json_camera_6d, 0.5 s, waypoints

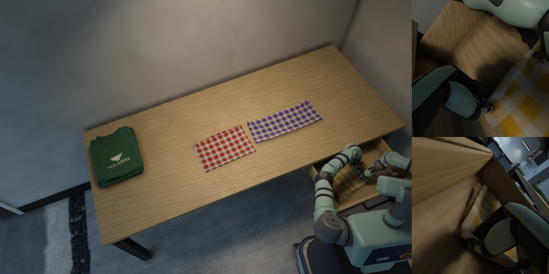R 936 250 1739, -2 54 84, -94 28 -20, 1, tips 12 25 104, 17 38 104, 4 39 105. L 896 160 1796, -8 57 82, -91 29 -29, 0, tips 14 -25 104, 19 -38 104, 4 -38 104. Base. Camera 2394, -9 -50 -86
{"right": {"position": [0.936, 0.250, 1.739], "rotation": [0.340, 0.796, -0.501, -0.940, 0.276, -0.201], "gripper": 0.001, "thumb": [0.012, 0.025, 0.104], "index": [0.017, 0.038, 0.104], "middle": [0.004, 0.039, 0.105]}, "left": {"position": [0.896, 0.160, 1.796], "rotation": [0.404, 0.769, -0.495, -0.911, 0.290, -0.293], "gripper": 0.000, "thumb": [0.014, -0.025, 0.104], "index": [0.019, -0.038, 0.104], "middle": [0.004, -0.038, 0.104]}, "base": [0.000, 0.000, 0.000]}

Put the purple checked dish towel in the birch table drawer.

{"right": {"position": [0.936, 0.250, 1.739], "rotation": [0.340, 0.794, -0.505, -0.940, 0.282, -0.190], "gripper": 0.035, "thumb": [0.013, 0.016, 0.105], "index": [0.018, 0.063, 0.105], "middle": [0.003, 0.063, 0.105]}, "left": {"position": [0.897, 0.160, 1.796], "rotation": [0.404, 0.770, -0.493, -0.911, 0.292, -0.290], "gripper": 0.035, "thumb": [0.013, -0.016, 0.105], "index": [0.018, -0.064, 0.106], "middle": [0.003, -0.063, 0.105]}, "base": [0.001, 0.000, 0.000]}
